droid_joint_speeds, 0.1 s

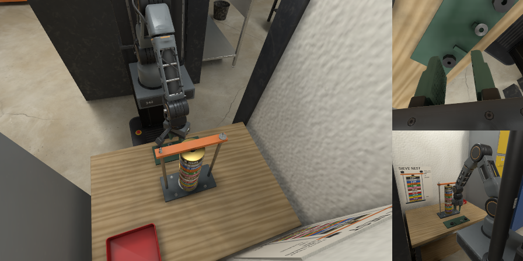R joints -4 24 123 -1 33 48, 435 24 130, 0 -1 -100, -69 -72 0, 33. Torso joints 486. Base. Camera 852 -89 807, -52 25 -82, 33 94 8

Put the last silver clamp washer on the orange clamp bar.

[0.15, 0.35, 0.22, 0.07, -0.54, -0.21, 0.64, 0.000, 0.000, 0.000, 0.00]
